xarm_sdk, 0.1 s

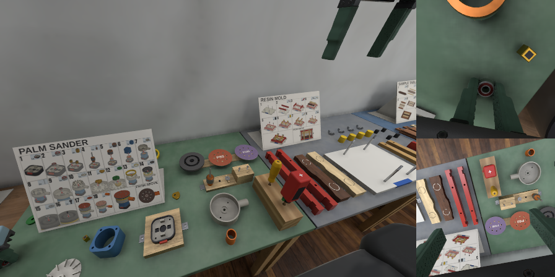R 405 -386 533, 0 0 -100, 0 100 0, 110. L 462 515 15, -1 0 -100, -26 97 1, 20. Base. Head -16 36. Camera 168 -24 565, 77 -22 -59, -28 -96 0
right.set_servo_cartesian([404.8, -386.0, 532.5, 180.0, 0.1, 180.0])
right.set_gripper_position(850)
left.set_servo_cartesian([462.3, 515.0, 15.1, 179.7, -0.7, -164.8])
left.set_gripper_position(157)
base.move(0.0, 0.0, 0.0)
head.move(-16.0, 36.5)

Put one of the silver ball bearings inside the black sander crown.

right.set_servo_cartesian([404.9, -385.9, 532.5, 180.0, 0.1, 180.0])
left.set_servo_cartesian([462.0, 506.8, 41.1, 179.7, -0.7, -165.3])
left.set_gripper_position(0)
base.move(0.0, 0.1, 0.0)
